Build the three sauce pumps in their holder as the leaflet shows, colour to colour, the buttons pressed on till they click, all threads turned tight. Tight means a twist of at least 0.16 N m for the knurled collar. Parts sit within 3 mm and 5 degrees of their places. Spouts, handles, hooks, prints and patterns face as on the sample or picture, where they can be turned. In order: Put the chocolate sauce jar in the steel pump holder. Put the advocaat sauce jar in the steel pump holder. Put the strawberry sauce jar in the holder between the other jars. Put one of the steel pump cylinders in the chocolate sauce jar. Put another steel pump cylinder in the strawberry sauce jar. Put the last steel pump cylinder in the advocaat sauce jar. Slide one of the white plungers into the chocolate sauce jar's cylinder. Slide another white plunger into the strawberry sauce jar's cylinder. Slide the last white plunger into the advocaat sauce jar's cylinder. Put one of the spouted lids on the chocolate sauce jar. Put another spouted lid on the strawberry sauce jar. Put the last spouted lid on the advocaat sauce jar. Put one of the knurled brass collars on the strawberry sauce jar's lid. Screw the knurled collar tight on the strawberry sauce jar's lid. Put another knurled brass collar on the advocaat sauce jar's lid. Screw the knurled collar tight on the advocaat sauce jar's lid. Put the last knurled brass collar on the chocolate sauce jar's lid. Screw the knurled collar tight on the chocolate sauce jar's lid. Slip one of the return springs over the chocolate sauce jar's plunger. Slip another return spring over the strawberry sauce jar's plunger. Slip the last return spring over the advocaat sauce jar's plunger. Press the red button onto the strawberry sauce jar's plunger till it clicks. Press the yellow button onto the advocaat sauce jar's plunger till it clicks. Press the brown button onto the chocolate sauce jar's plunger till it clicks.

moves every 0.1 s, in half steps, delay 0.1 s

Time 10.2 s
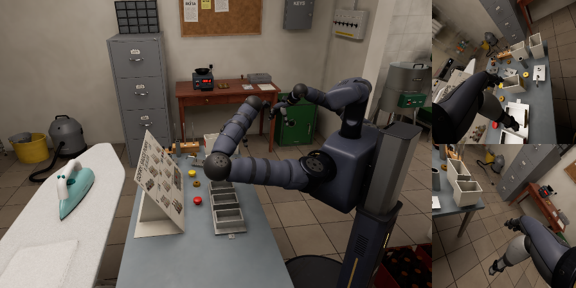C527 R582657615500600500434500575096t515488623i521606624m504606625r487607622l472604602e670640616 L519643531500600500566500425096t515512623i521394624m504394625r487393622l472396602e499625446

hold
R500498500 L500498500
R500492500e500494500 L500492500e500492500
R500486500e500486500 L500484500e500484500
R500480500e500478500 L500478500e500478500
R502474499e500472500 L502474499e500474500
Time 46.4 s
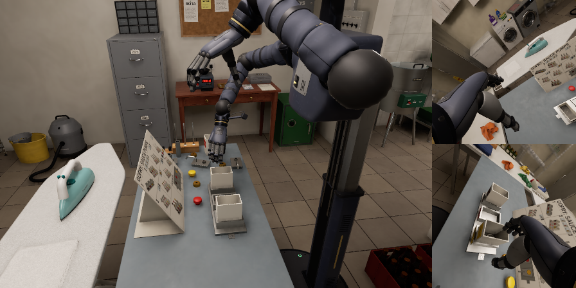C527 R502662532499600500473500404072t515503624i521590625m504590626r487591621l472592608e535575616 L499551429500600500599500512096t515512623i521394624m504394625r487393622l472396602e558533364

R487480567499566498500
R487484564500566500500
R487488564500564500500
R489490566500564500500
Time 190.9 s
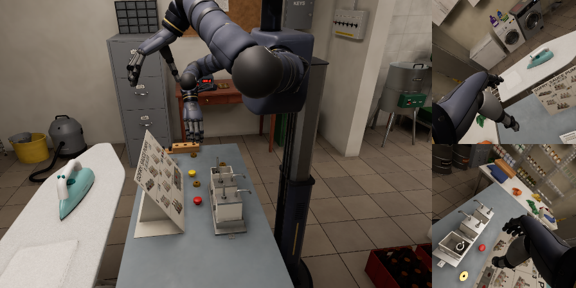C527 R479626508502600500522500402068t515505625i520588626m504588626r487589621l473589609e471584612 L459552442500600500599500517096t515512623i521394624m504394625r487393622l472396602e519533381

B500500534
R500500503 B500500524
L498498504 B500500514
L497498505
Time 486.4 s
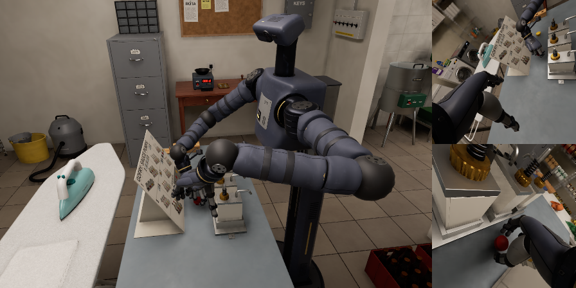C527 R475698497500600499566499425048t515516625i524578625m506578625r490540566l479539559e485641586 L487626403500600500571500429096t515512623i521394624m504394625r487393622l472396602e579588374

Rt500505500i500495500m500496500
Rt500504500i500495500m500496500
Rt500504500i500495500m500496500
Rt500505500i500495500m500496500
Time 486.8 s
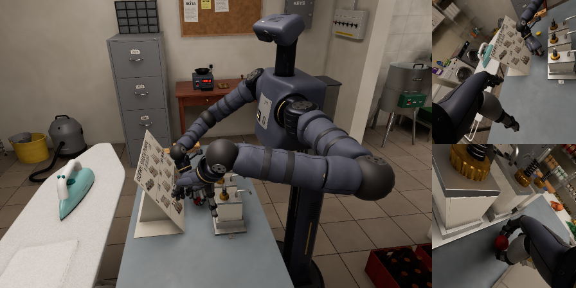C527 R475698497500600499566499425035t515522625i524571625m506572625r490540566l479539559e485641586 L487626403500600500571500429096t515512623i521394624m504394625r487393622l472396602e579588374

Rt500500499i500501500m500496500
Rt500507498i499497499m500498499
Rt501517496i499493498m500495498r500500497l500500498
R500500500t502524493i499489497m500491496
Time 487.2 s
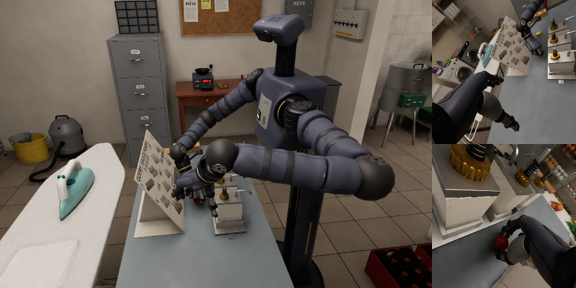C527 R475698497500600499566499425032t515522624i524570625m506570625r490540566l479539559e485641586 L487626403500600500571500429096t515512623i521394624m504394625r487393622l472396602e579588374

Rt502518495i499491498m500492497r500500497l501500497
Rt502518495i499490498m500491497r500500497e494492499
R500494500r500500497l501501498
R500486500r500500497l500500498
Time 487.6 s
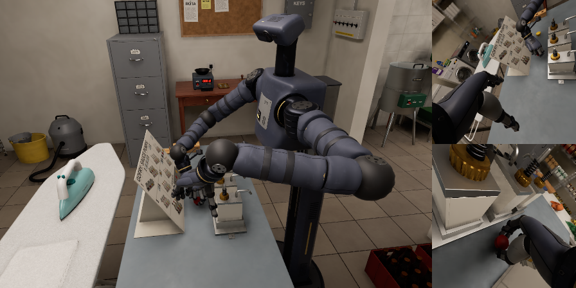C527 R476698497500600499566499425030t515525624i524569625m506570625r490540563l479539556e484640586 L487626403500600500571500429096t515512623i521394624m504394625r487393622l472396602e579588374

R501470502t502519495r500500497l500500498
R501450502i498489497m500490497l500500498
R504422499t502520495r500501497l500501498
R509400498502498499500t502521494l500501498
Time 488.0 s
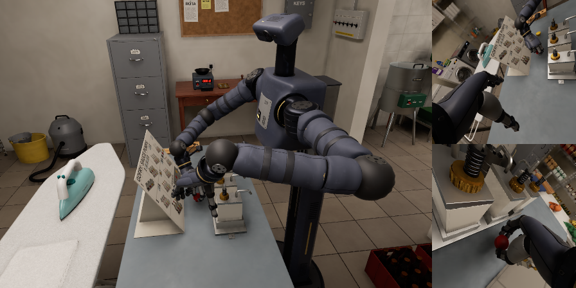C527 R475691497500600499566499425030t515525624i524569625m506570625r490540559l479540554e483638587 L487626403500600500571500429096t515512623i521394624m504394625r487393622l472396602e579588374

R512388498
R517384499500498500500t503524493i498488497m499489496r499501499l500501499
R520384496500498500500t503525493i498487497m499488496
R528386493r499501499l500501499
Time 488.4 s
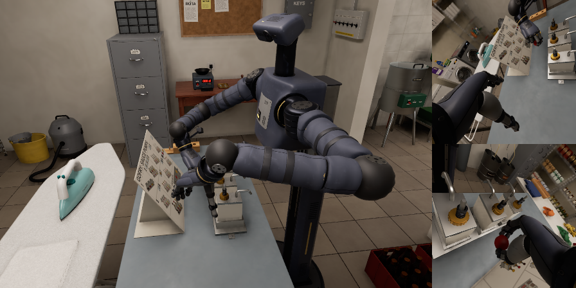C527 R478668497500600499566500425029t515525624i524569625m506570625r490541557l479541552e478630588 L487626403500600500571500429096t515512623i521394624m504394625r487393622l472396602e579588374

R544398485502498499500t502524492r500501499e471456477
R563414480502496499500
R582442478
R589472480
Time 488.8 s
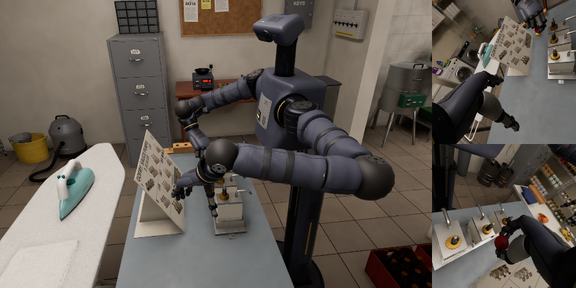C527 R487646494500600500568500426029t515525624i524569626m505569625r490542556l478542551e472621584 L487626403500600500571500429096t515512623i521394624m504394625r487393622l472396602e579588374

R562504488
R527524496
R507520499499498498500
R500508500
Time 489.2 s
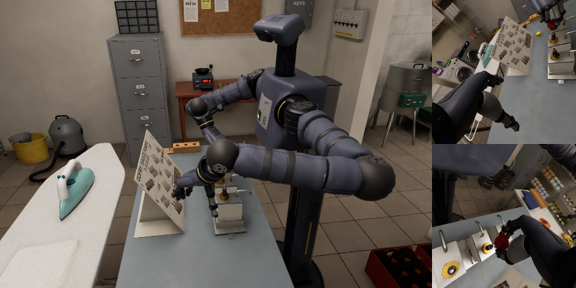C527 R501644491500600500568500427029t515526624i524569626m505569625r490542556l478542551e472622580 L487626403500600500571500429096t515512623i521394624m504394625r487393622l472396602e579588374

hold
hold
R501504502
R500510503499502498500
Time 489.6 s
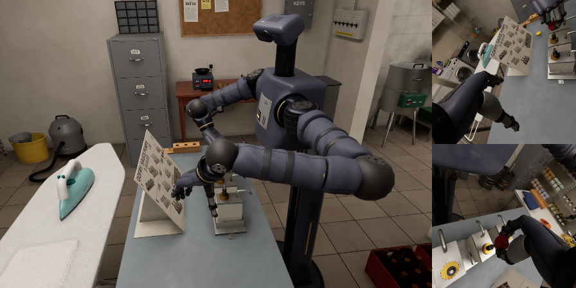C527 R501645491500600500569500427029t515526624i524569626m505569625r490542556l478542551e472623580 L487626403500600500571500429096t515512623i521394624m504394625r487393622l472396602e579588374

R498512504
R498512504
R498512501
R500510500
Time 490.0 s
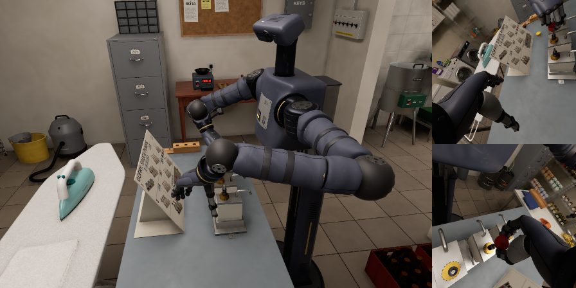C527 R501648491501600499568499427029t515526624i524569626m505569625r490542556l478542551e473625581 L487626403500600500571500429096t515512623i521394624m504394625r487393622l472396602e579588374

R500510500
R500512500
R500510500
R500508500
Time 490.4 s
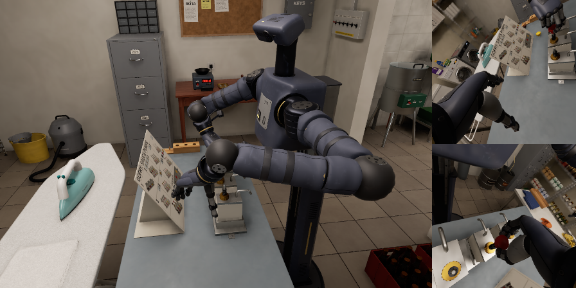C527 R501650491501600499568499427029t515526624i524569626m505569625r490542556l478542551e474626582 L487626403500600500571500429096t515512623i521394624m504394625r487393622l472396602e579588374

hold
R501502502t501524493i498486496r500501500
hold
hold
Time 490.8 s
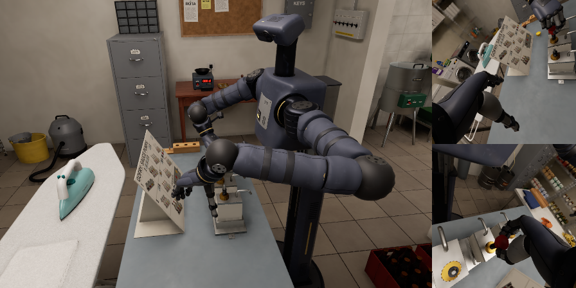C527 R501652491501600499568499427029t515525624i524569626m505569625r490543556l478542551e474626582 L487626403500600500571500429096t515512623i521394624m504394625r487393622l472396602e579588374

hold
R500506500t504536486i498481494m500482493
R500510500t505544479i497476491m500478490
R498514501t506546477i496475490m500476489
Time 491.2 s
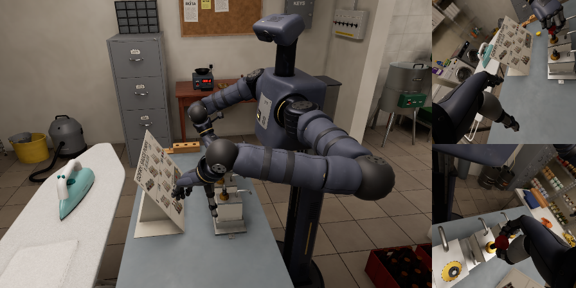C527 R501652491501600499568499427029t514525624i524568625m505569625r490543556l478542551e474627582 L487626403500600500571500429096t515512623i521394624m504394625r487393622l472396602e579588374

R498520501
R498524501
R498526501
R498528501t507547476i498475491m499477490
